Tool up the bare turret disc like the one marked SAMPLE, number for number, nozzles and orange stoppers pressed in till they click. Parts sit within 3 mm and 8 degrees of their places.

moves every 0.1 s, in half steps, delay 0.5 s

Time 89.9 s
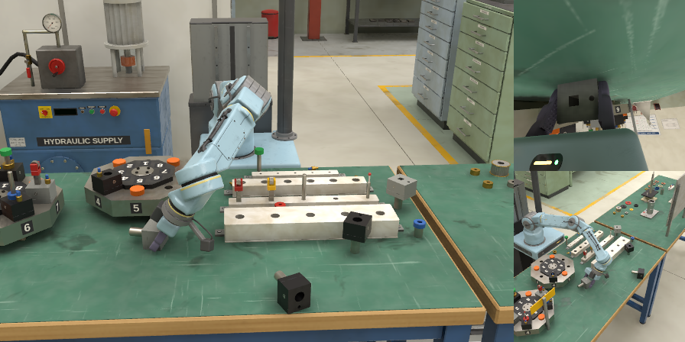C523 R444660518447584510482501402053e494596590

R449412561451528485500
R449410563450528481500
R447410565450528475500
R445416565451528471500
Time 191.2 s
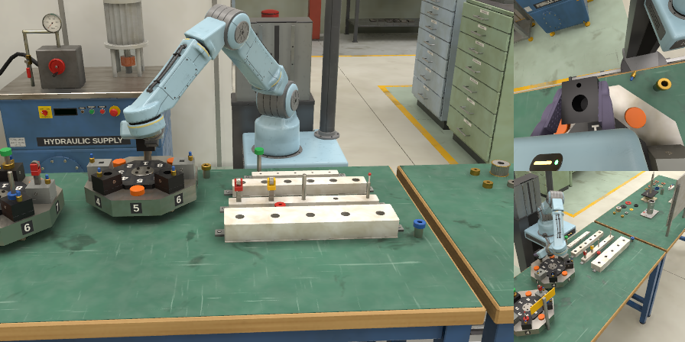C523 R433629611496553585600500505048e481558620

R500490500
R500484500
R500486500
hold
R500496500
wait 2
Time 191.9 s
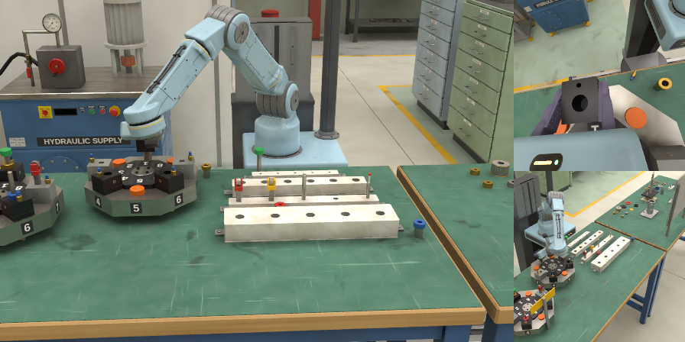C523 R433629611496553585600500504048e481558620

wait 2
R498494500
R498494500502502500500
hold
R500498498
R500502498
R500508500
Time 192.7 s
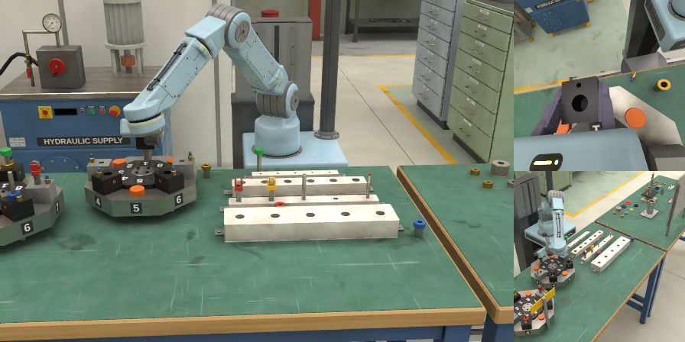C523 R433628612496553585600501504048e482557620

R500510500
R500510500
R498498498
R498494502
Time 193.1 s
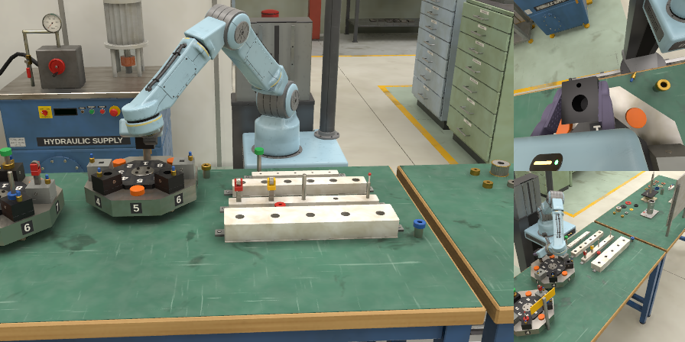C523 R432628612497552585600500504048e481558619

hold
R498494502500500504500
hold
hold
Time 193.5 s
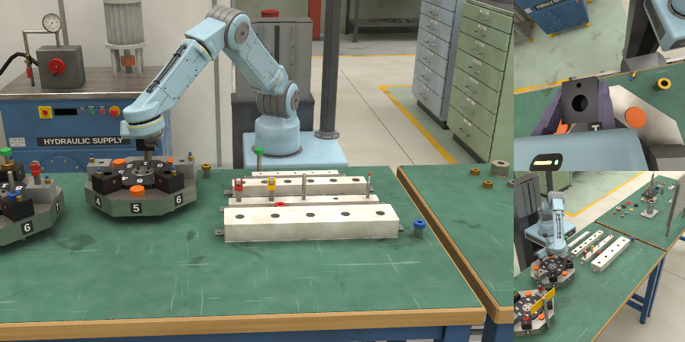C523 R433629611496553585600500504048e481558619

R498498502
R498502502
hold
hold
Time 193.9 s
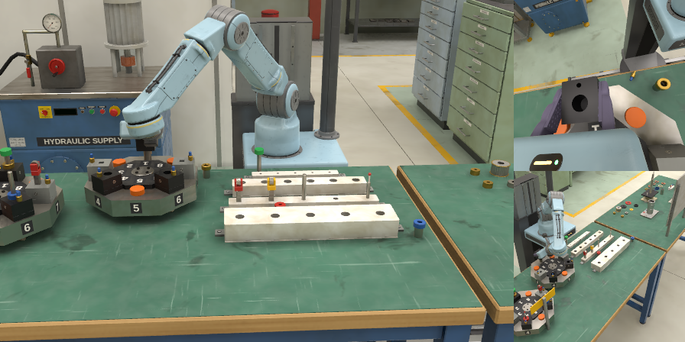C523 R433629611497553585600499504048e481558619

hold
hold
hold
R498488502
R498482502
